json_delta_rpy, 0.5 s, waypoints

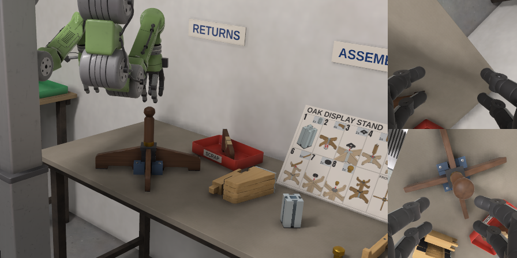R 474 8 291, 7 3 -100, 88 48 7, 56, tips 18 -36 147, 18 36 147, -18 36 147, -18 -36 146. L 502 353 260, 30 11 -95, 68 67 29, 69, tips 19 43 147, 18 -42 147, -18 -43 147, -18 43 147. Base. Camera -797 -1185 758, 74 59 -32, 63 -77 5

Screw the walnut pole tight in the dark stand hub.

{"right": {"position": {"x": -57.2, "y": -101.0, "z": 8.4}, "rotation": {"roll": 1.6, "pitch": -11.8, "yaw": 7.5}, "thumb": {"thumb_x": -0.2, "thumb_y": 0.2, "thumb_z": 0.1}, "index": {"index_x": 0.0, "index_y": -0.3, "index_z": 0.1}, "middle": {"middle_x": 0.0, "middle_y": 0.3, "middle_z": -0.1}, "ring": {"ring_x": 0.0, "ring_y": 0.2, "ring_z": 0.0}}, "left": {"position": {"x": -1.1, "y": -1.7, "z": 1.2}, "rotation": {"roll": 0.1, "pitch": 0.0, "yaw": 0.0}, "grip": 0.56, "thumb": {"thumb_x": 0.0, "thumb_y": 0.2, "thumb_z": 0.0}, "index": {"index_x": 0.0, "index_y": -1.1, "index_z": 0.0}, "middle": {"middle_x": 0.0, "middle_y": -1.0, "middle_z": 0.0}, "ring": {"ring_x": 0.0, "ring_y": 0.5, "ring_z": 0.0}}}
